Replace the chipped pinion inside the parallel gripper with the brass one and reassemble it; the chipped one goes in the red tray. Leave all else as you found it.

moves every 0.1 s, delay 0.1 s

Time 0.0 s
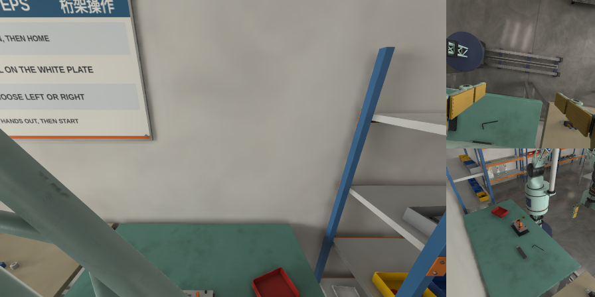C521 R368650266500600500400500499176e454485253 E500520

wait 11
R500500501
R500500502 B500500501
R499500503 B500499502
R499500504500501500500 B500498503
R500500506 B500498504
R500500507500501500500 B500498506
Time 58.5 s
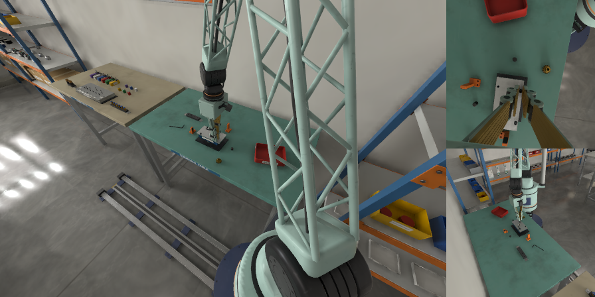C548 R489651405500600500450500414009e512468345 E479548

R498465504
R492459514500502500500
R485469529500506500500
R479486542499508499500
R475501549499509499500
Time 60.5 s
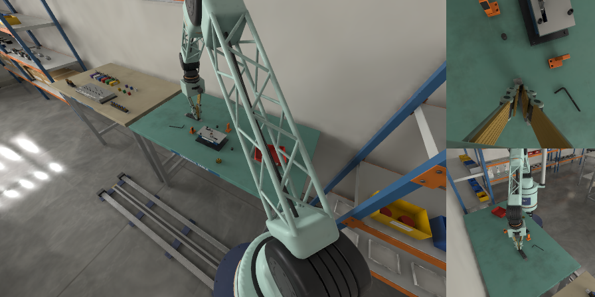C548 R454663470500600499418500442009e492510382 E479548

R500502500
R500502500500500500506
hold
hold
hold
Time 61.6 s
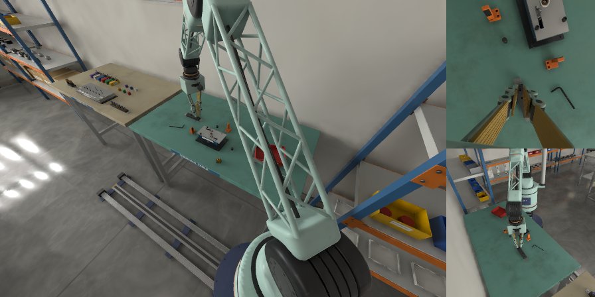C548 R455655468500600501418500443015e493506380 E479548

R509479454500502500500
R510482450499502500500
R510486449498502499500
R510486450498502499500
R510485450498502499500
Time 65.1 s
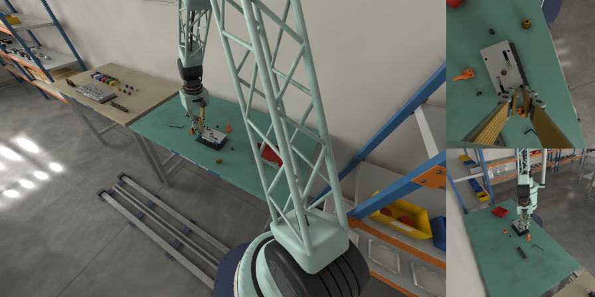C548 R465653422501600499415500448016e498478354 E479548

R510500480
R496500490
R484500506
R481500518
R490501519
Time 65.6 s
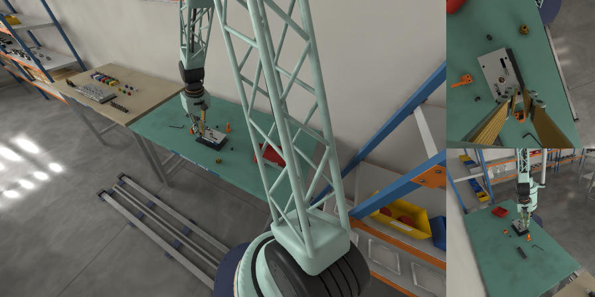C548 R464653419500600500414500448016e498477352 E479548

R503500511
R516500495
R519500482
R510500480
R496500489
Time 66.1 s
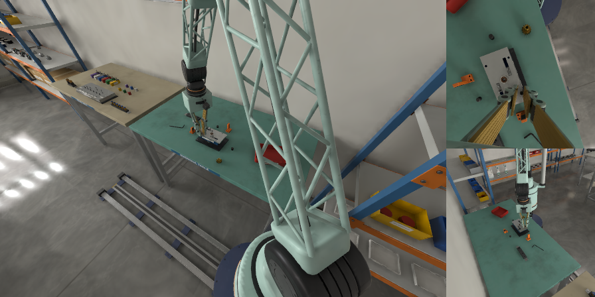C548 R469653417499600500414499448016e501476353 E479548

R485500505
R481500519
R491500519
R503500510
R515500495
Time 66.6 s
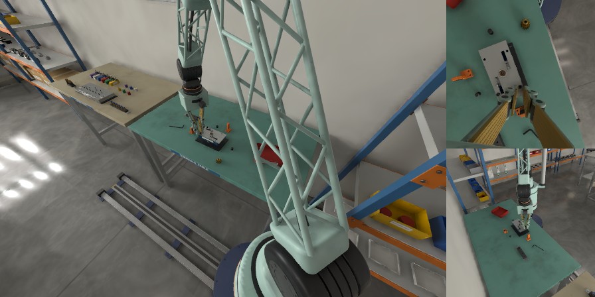C548 R464653421501600499415500448015e498478354 E479548

R519500482
R510500480
R496500490
R484500506
R481500519
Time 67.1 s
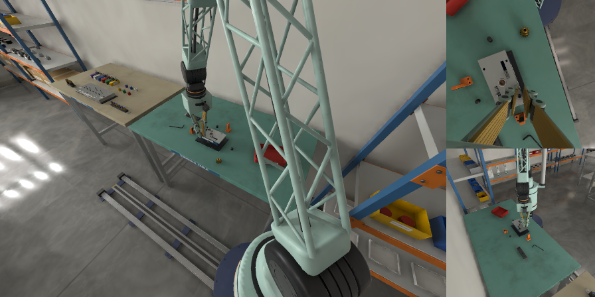C548 R467653416499600500414500448015e500475351 E479548

R491501519
R504500510
R512500499
R512501492
R505500491
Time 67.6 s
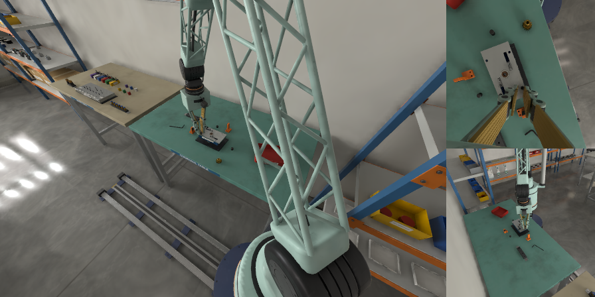C548 R467653420500600500414500448016e500477354 E479548

R499500494
R497499497
R498498500
hold
hold
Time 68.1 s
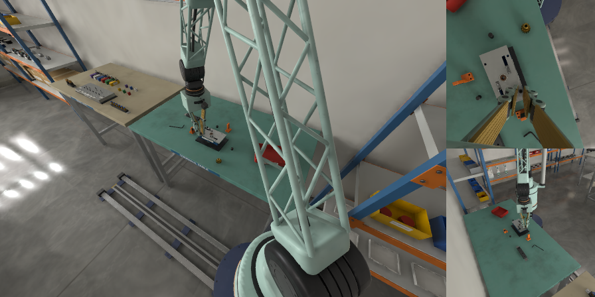C548 R466653419500600500415500448015e500476352 E479548

hold
R500499499500500500493
hold
R500500500
hold
hold
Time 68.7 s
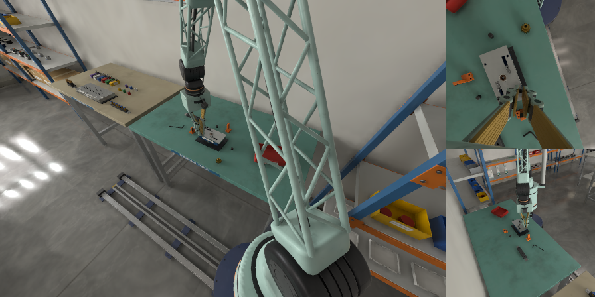C548 R466652419500600500415500448009e500476352 E479548

hold
R500501500500491500497
R500501500500475500500
R500500500500464500500
R500498500500473500500
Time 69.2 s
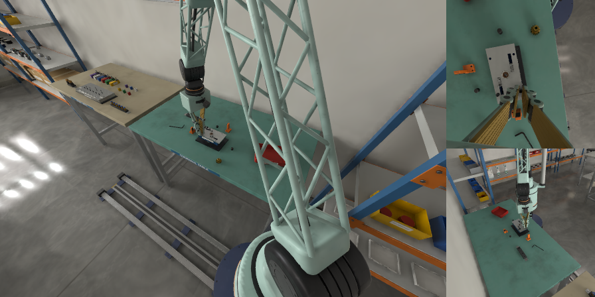C548 R466652419500600500429500429009e500476352 E479548

R500496500500489500500
R500496500
R500498500
hold
hold
R500485501
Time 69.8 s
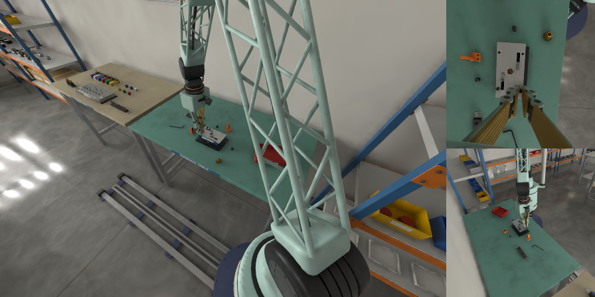C548 R466651419500600500442500418008e500476351 E479548

R499471504
R494472519500503500500
R488487537500507500500
R485501547499509499500
R485505549500509500500
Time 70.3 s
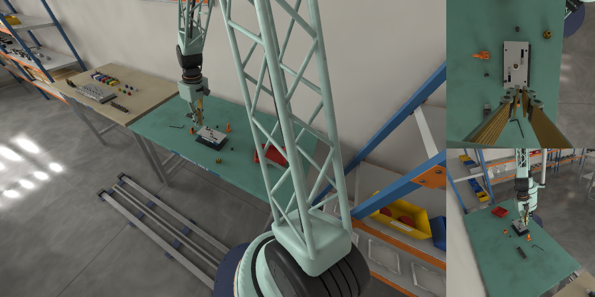C548 R464642426500600500438500421008e501474350 E479548

R485509551501509500500
R485510551501509500500
R484510551502509501500
R485510551502509501500
R485510550503509501500
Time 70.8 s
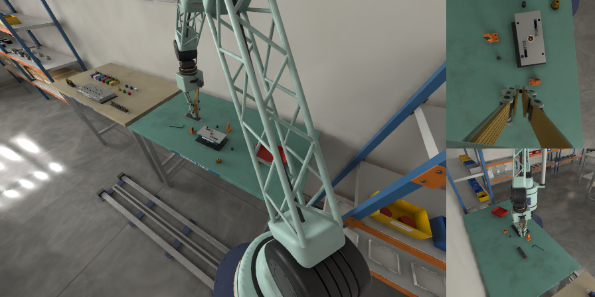C548 R454645455501600498425499434008e494495371 E479548

R485514548503508501500
R489527535502506501500
R493538522502504501500
R497539510
R499529503
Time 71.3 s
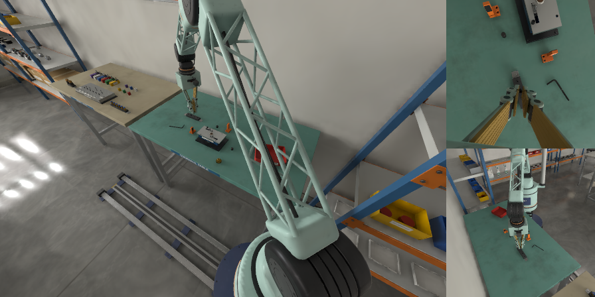C549 R448658473501600497418499442008e490513383 E479548

R500515500
R500506500502500500500
hold
hold
R500502500500500500506
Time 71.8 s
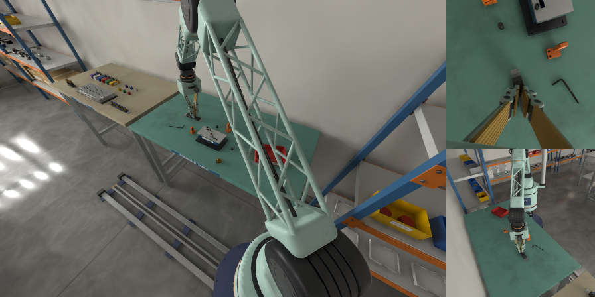C548 R448663474500600500418500442008e489514384 E479548

hold
hold
hold
hold
hold
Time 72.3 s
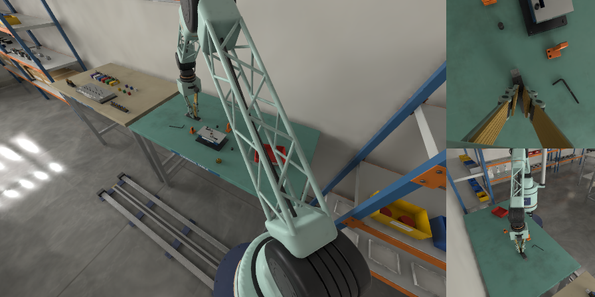C548 R448663474500600500418500442015e489514384 E479548

hold
hold
hold
hold
R501487500
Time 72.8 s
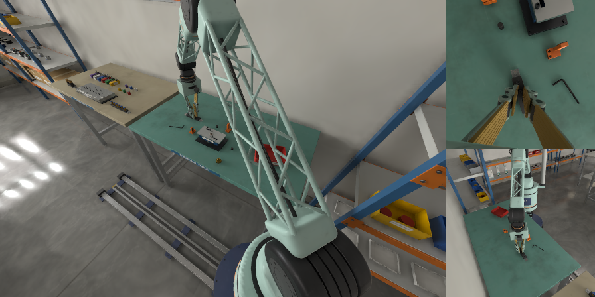C548 R448663474500600500418500442015e489514384 E479548

R503473496
R510466484
R517472472
R523478463
R525482460
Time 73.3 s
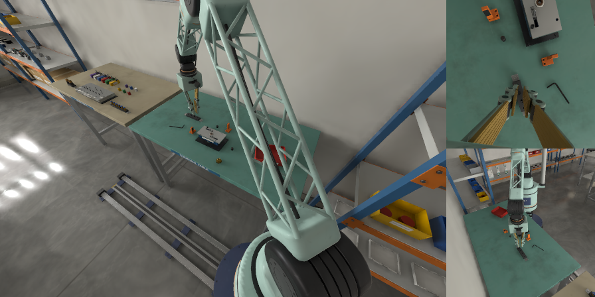C548 R454651466500600501418501442015e495498374 E479548

R526484459
R526485459
R526485459
R525488460
R520503467
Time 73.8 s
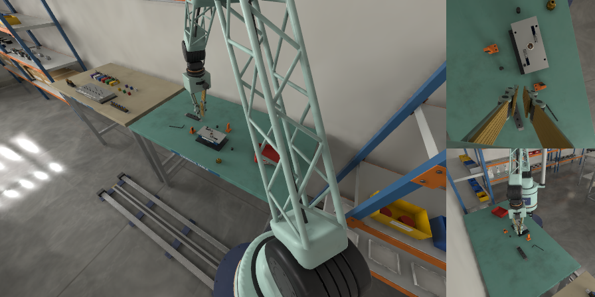C548 R468642444499600502418501442015e504480358 E479548

R514521476
R508531488
R503527496
R500516500
hold
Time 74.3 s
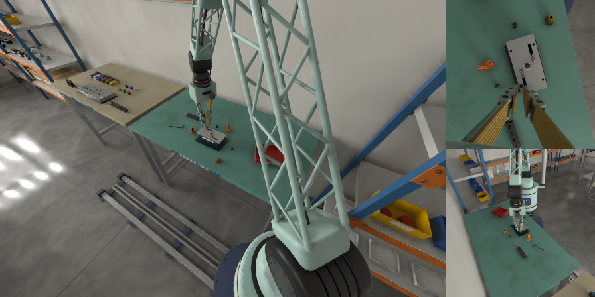C548 R473653435500600500418500442015e504482361 E479548

R500499500500499500500
hold
hold
R504500502
R508500503
